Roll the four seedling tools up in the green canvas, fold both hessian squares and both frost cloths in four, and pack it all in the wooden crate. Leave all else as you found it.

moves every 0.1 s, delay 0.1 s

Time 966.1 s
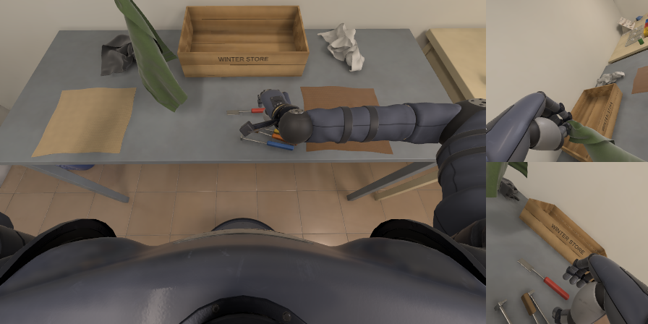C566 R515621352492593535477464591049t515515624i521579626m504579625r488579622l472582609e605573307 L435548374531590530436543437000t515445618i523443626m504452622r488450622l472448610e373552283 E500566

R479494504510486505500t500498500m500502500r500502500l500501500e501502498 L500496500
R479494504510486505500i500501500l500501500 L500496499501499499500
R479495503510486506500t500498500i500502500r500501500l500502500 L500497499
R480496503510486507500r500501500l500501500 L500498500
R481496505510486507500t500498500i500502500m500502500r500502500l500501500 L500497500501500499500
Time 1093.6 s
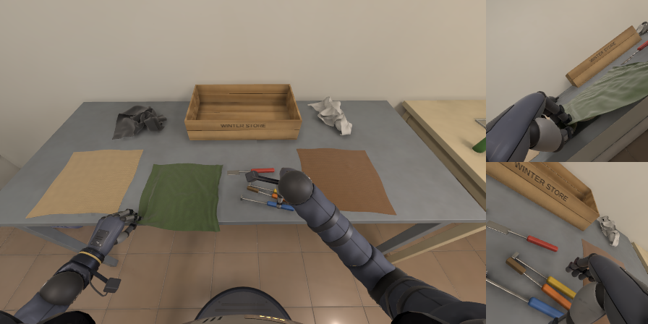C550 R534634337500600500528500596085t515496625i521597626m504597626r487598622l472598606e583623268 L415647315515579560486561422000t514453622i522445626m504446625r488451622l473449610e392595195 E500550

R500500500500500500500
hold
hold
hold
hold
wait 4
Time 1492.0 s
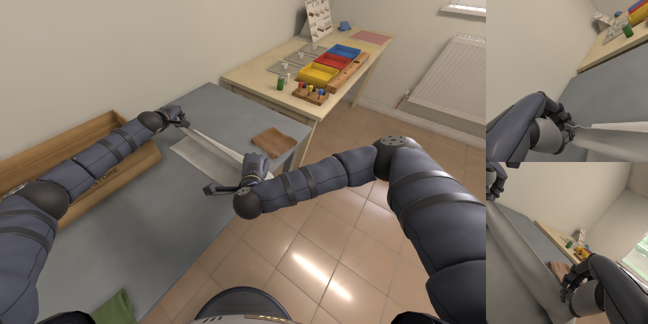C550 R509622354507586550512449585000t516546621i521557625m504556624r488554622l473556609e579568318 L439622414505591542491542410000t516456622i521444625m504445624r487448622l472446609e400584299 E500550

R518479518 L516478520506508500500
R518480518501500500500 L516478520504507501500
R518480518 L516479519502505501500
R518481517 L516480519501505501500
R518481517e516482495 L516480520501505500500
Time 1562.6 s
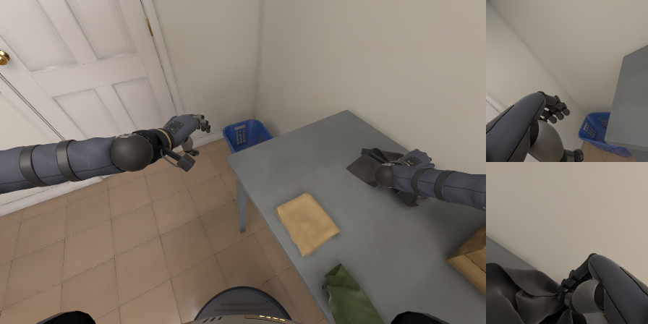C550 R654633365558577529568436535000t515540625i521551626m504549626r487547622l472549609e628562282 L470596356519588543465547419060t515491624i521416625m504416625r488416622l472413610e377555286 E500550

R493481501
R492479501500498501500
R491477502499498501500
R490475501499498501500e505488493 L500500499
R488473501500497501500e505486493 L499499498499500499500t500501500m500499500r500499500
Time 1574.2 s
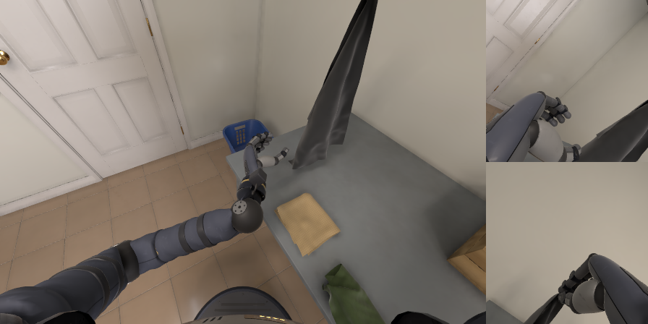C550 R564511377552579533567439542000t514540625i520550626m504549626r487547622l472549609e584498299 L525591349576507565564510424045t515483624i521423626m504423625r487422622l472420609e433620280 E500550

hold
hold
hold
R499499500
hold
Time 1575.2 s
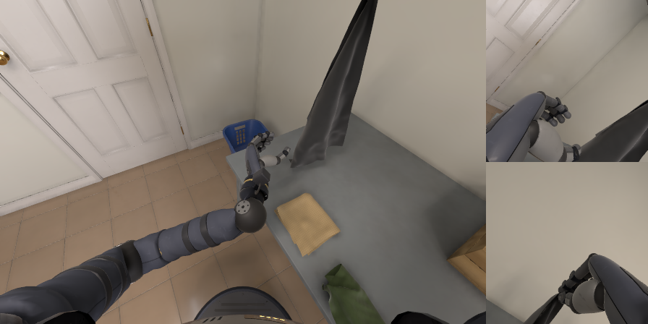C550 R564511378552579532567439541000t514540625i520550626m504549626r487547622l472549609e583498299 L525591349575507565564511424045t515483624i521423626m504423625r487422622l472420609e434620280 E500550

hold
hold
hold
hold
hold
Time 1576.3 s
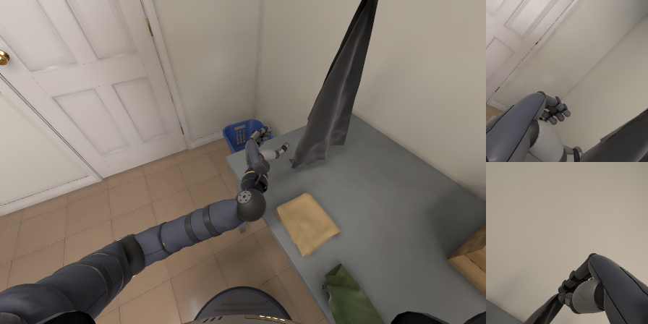C550 R564511378552579532567439541000t514540625i520550626m504549626r487547622l472549609e583498299 L525593357575508566565511425055t515488624i521418626m504418625r487417622l472415609e434619283 E500550

L503506529499500502500t500504500i500497500m500497500r500497500l500497500e506493512
L503506527498500501500t500507500i500494500m500493500r500494500l501498500e507493512
L504505526498499501500t500504500i500497500m500496500r500497500l500498499e509492512
L506504525499499502500t500505500i500495500m500495500r500495500l500495498e511492511
L507504523499499502500t500504500i500496500m500496500e512492511
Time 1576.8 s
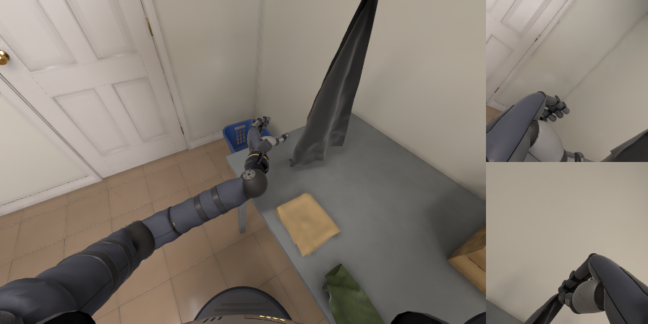C550 R564511378552579532567439541000t514540625i520550626m504549626r487547622l472549609e583497299 L527597373574512566566510425069t515495624i521412626m504411625r487411622l472410609e438615290 E500550

L509503521r500497500l501499500
L511502520499499501500t500503500i500498500m500498500r500498500l501500500
L513502521498499502500l500499500
L514502521498499502500i500498500m500499500r500498500l499498499
L514501521m500499500e518487512
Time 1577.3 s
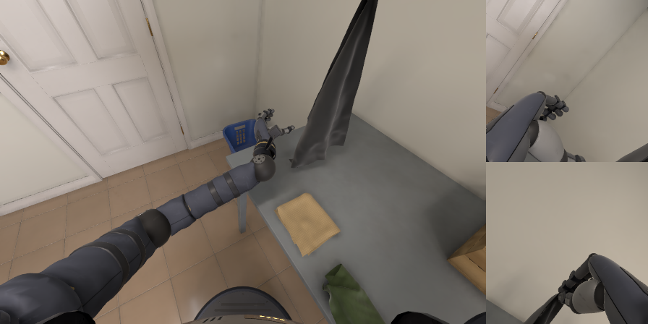C550 R564511378552579532567439541000t514540625i520550626m504549626r487547622l472549609e583497299 L534599387572516567566511426078t515500624i521407626m504407626r487406622l473407608e449609297 E500550

L514502519499499501500t500501500m500499500l500497499e516483515
L513501517498499502500e513480516
L511500515e511481515
L508500511e508485511
Re497496497 L506500506e505489507
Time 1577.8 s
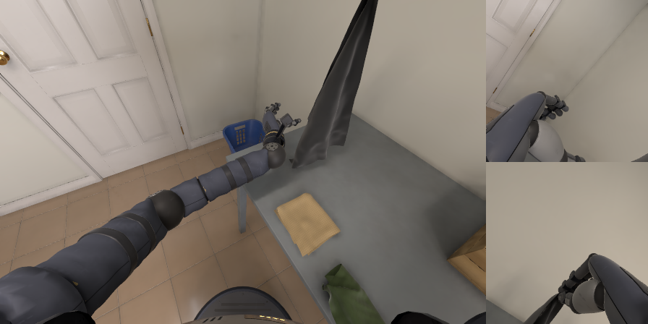C550 R564511378552579532567439541000t514540625i520550626m504549626r487547622l472549609e583497299 L541599396571518568567510427080t515501624i521406626m504406625r487406622l473404607e456599304 E500550

R496500502 L504500501e502493505
R492499504e490495499 L504500498e501494504
R489500506500499499500 L504500497e501495504
R487499508501499499500 L504500496e501495503
R487500509501499499500 L504499496e501495503
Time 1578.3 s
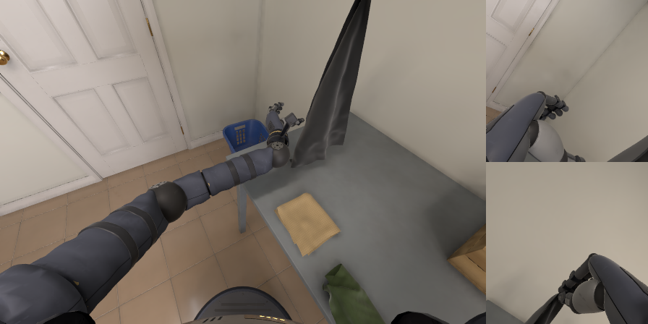C550 R560511380553578533566438542000t514540625i520550626m504549626r487547622l472549609e577495299 L543599395571518568567510427080t515501624i521406626m504406625r487406622l473404607e457596307 E500550

R487500508 L504499496e501495503
R487500507500499499500 L503500497e501495504
R488499507501499499500 L502500498e500495504
R489500507 L502500499e500495504
R489500506501499500500 L502500499e500495504
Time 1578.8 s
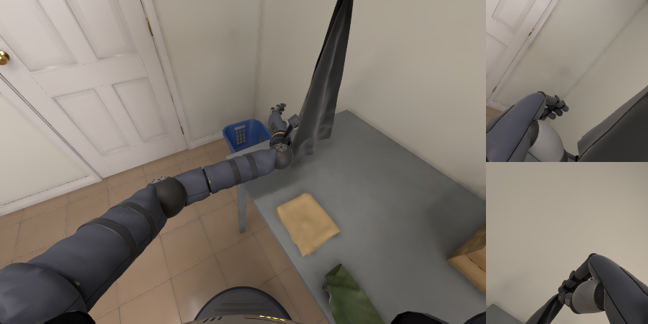C550 R554511384553577535565436542000t514540625i520550626m504549626r487547622l472549609e571496302 L545599394571518568567510427080t515501624i521406626m504406625r487406622l473404607e457594308 E500550

R489500506 L501499499e501496503
R489500507500499499500 L501499499
R488500507 L501499499
R488500506501499499500 L501500499
R489501506 L501499499
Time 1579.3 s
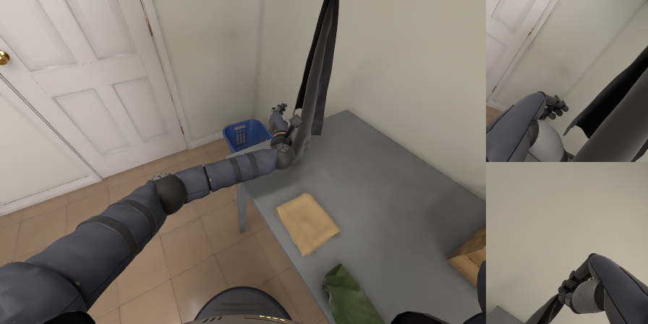C550 R547511389554576536563435543000t514540625i520550626m504549626r487547622l472549609e563498304 L546599394571519568567510427080t515501624i521406626m504406625r487406622l473404607e457592309 E500550

R490501506 L501499499e500495503
R490500506 L501499499e500492505
R491500505501499499500 Le500494504
R493500504
R495500503
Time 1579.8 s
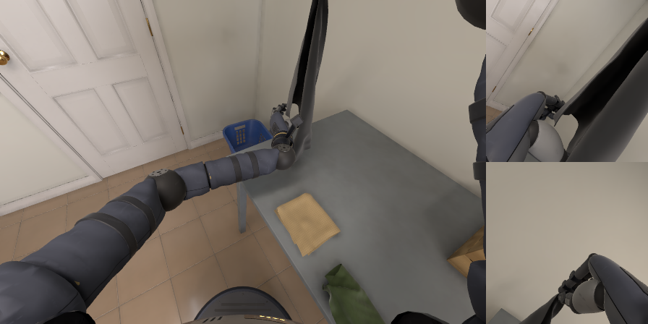C550 R542511392554576537562434543000t514540625i520550626m504549626r487547622l472549609e558500306 L546599393571518568567510427080t515501624i521406626m504406625r487406622l473404607e457590310 E500550

hold
hold
hold
hold
hold
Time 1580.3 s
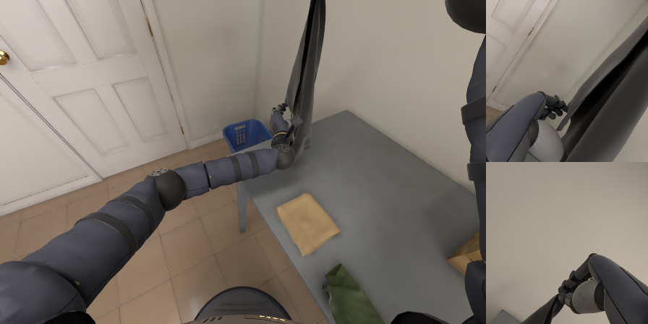C550 R541512392554575537562434543000t514540625i520550626m504549626r487547622l472549609e557501306 L546599393571519568567510427080t515501624i521406626m504406625r487406622l473404607e457590311 E500550

hold
hold
hold
hold
hold
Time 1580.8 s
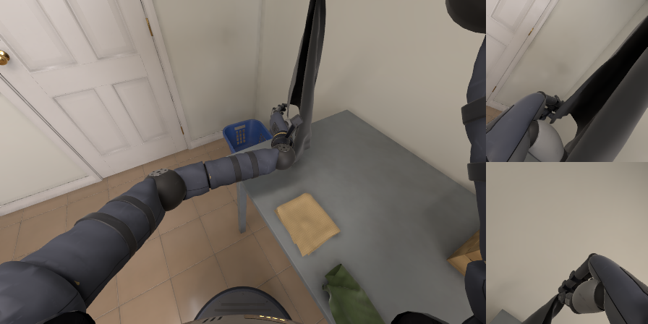C550 R541512392554575537562434543000t514540625i520550626m504549626r487547622l472549609e557500306 L546599393571519568567510427080t515501624i521406626m504406625r487406622l473404607e457590311 E500550

hold
hold
hold
hold
hold
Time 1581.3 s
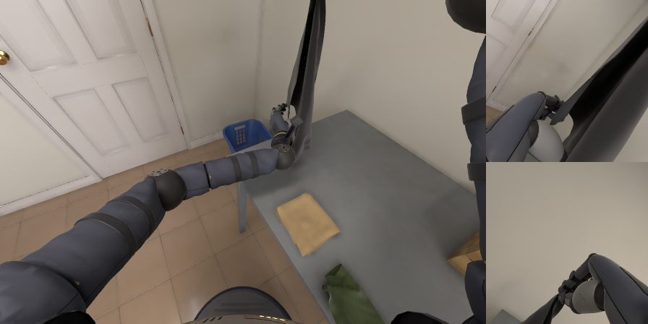C550 R541512392554575537562434543000t514540625i520550626m504549626r487547622l472549609e557500306 L546599393571519568567510427080t515501624i521406626m504406625r487406622l473404607e457590311 E500550

hold
hold
hold
hold
hold
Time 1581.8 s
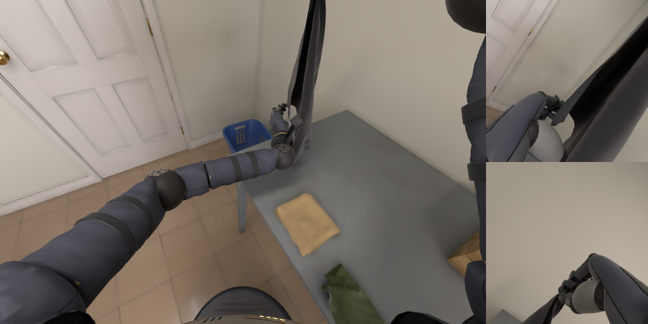C550 R541512392554575537562434543000t514540625i520550626m504549626r487547622l472549609e557500306 L546599393571519568567510427080t515501624i521406626m504406625r487406622l473404607e457590311 E500550

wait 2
L500499499t500499500i500499500m500501500l500501500
L499496498t500496501i500500499r500505499l500504502
L498493497501500499500t501489501i500504500m500503500
L496490496t501483501i500508501m500504500r500504500
L495489495501500498500t501484500i500508501m500505500r500502500l500502501
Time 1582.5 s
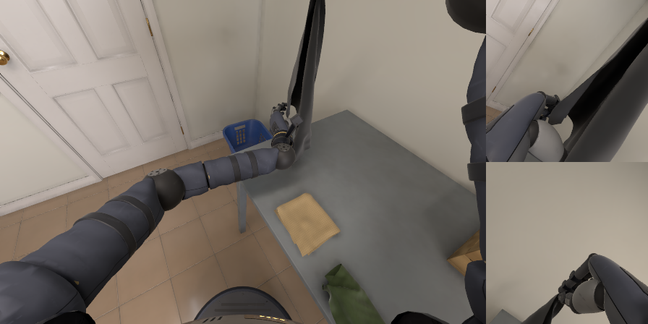C550 R541512392554575537562434543000t514540625i520550626m504549626r487547622l472549609e557500306 L546597392571517568567510427070t515493625i521408626m504408625r487410621l473408608e455590311 E500550

L496488494502500498500t500488498i500507500m500505499r500503500l500503501
L496490493502500498500t500490498i500508499m500507499r500506500l500507501
L495492494t500492498i500509499m500510500r500510500l500510500e493507497
L495493494501500499500t500496499m500508500r500509500l499506500e494509495
L495494494502501498500t500502500i500502500m500503500r500505500l500503500e494509495
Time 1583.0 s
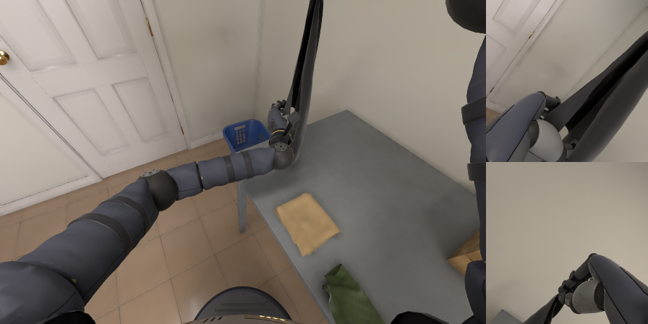C550 R541511392554575537562434543000t514540625i520550626m504549626r487547622l472549609e557500306 L543591389572514568567510427041t516476624i521421625m504418625r487417621l473417610e452591310 E500550

L495494494t499508501i500499500r500501500e494509495
L494495493501500499500t499510501i500498500r500499500l500499500e495509495
L495495493502500499500t500505501i500501500m500502501r500501500l500501500e495508495
L495497494
L496498495501500499500t500499500i500503500m500503500r500502500l500503500
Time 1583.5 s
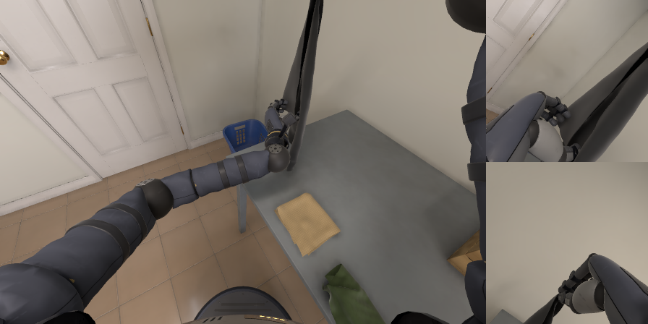C550 R541511392554575537562434543000t514540625i520550626m504549626r487547622l472549609e557500306 L540588386573510568567511427046t515483624i521423625m504422625r487422621l472420610e448597307 E500550

L496499496t500493499i500503499r500506500l500506500
L497499497500500499500t500499500i500501500r500501500l500501500
hold
hold
hold
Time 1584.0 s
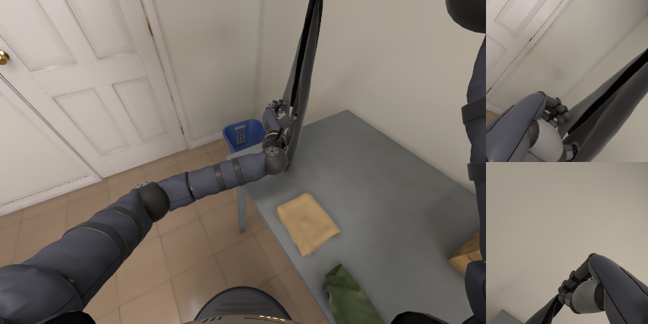C550 R541511392554575537562434543000t514540625i520550626m504549626r487547622l472549609e557500306 L538588384573509568567510427041t515481624i521425625m504424625r487424621l472422610e447597307 E500550

hold
hold
hold
hold
hold
